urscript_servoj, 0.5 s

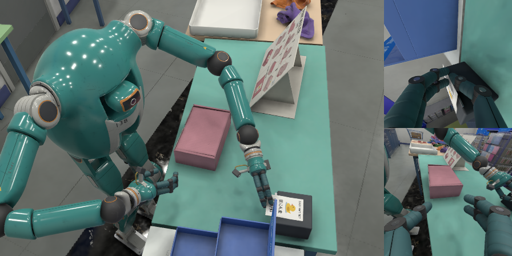R joints 36 74 -38 117 133 -43 6, 383 -125 147, 5 91 -40, 98 3 19, 61, tips 0 -40 145, 12 38 147, -12 38 146. L joints 74 35 -76 65 77 0 -15, 696 -13 81, 66 -68 -32, -4 39 -92, 0, tips 0 9 145, 12 -6 147, -12 -4 145. Torso joints 469. Base. Camera 876 -622 1139, -39 54 -75, 84 53 -6
servoj([0.6316, 1.2951, -0.6627, 2.0382, 2.3192, -0.7459, 0.0966]) # right
rq_move(132) # right
set_thumb([0.000, -0.040, 0.145]) # right
set_index([0.012, 0.038, 0.147]) # right
set_middle([-0.012, 0.038, 0.146]) # right
servoj([1.2940, 0.6079, -1.3239, 1.1299, 1.3504, 0.0002, -0.2669]) # left
rq_move(255) # left
set_thumb([0.000, 0.009, 0.145]) # left
set_index([0.012, -0.006, 0.147]) # left
set_middle([-0.012, -0.004, 0.145]) # left
set_torso([0.469])
set_base([0.000, 0.000, 0.0000])

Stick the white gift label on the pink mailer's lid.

set_thumb([0.000, -0.039, 0.145]) # right
set_middle([-0.012, 0.038, 0.147]) # right
servoj([1.3089, 0.6286, -1.2907, 1.1556, 1.3445, -0.0449, -0.2602]) # left
set_thumb([0.000, 0.003, 0.142]) # left
set_index([0.012, 0.000, 0.144]) # left
set_middle([-0.012, -0.003, 0.145]) # left
set_base([0.000, 0.000, 0.0001])
